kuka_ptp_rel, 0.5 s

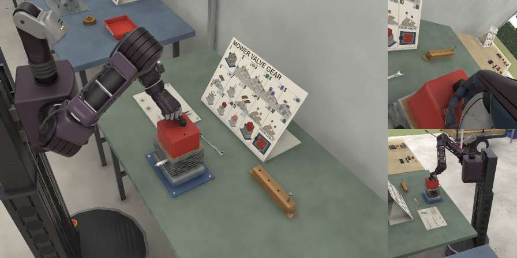R joints 135 -1 -127 121 101 -74 154, 395 -12 208, 0 0 -100, 64 -77 0, 2, tips 12 27 91, 16 46 93, 5 37 57, -8 35 50, -18 34 46. Torso joints 653. Base. Camera 209 -927 1080, 20 68 -70, 96 -27 1

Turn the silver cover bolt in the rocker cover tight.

PTP_REL {A1 -1.14, A2 -0.36, A3 0.45, A4 -1.90, A5 2.16, A6 -2.11, A7 2.05}
GRIP(1.0)
SET_thumb({thumb_x -6.1, thumb_y -13.6, thumb_z 6.3})
SET_index({index_x -3.6, index_y 14.4, index_z 9.8})
